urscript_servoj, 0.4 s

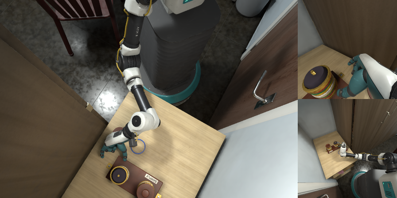R joints 18 24 86 -31 -86 133, 494 -542 62, 60 -37 -71, -53 -85 0, 56, tips 15 -2 124, 15 94 126, 6 43 74, -10 41 66, -22 39 60. Torso joints 327. Base. Camera 555 -416 1080, -22 11 -97, 41 91 1
servoj([0.3117, 0.4151, 1.4952, -0.5328, -1.4925, 2.3137])
rq_move(107)
set_thumb([0.015, -0.002, 0.124])
set_index([0.015, 0.094, 0.126])
set_middle([0.006, 0.043, 0.074])
set_ring([-0.010, 0.041, 0.066])
set_little([-0.022, 0.039, 0.060])
set_torso([0.327])
set_base([0.000, 0.000, 0.0000])

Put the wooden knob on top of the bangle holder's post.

servoj([0.2652, 0.4165, 1.5619, -0.5289, -1.5201, 2.3144])
rq_move(140)
set_thumb([0.015, 0.006, 0.124])
set_index([0.015, 0.088, 0.126])
set_middle([0.006, 0.044, 0.074])
set_little([-0.021, 0.039, 0.059])
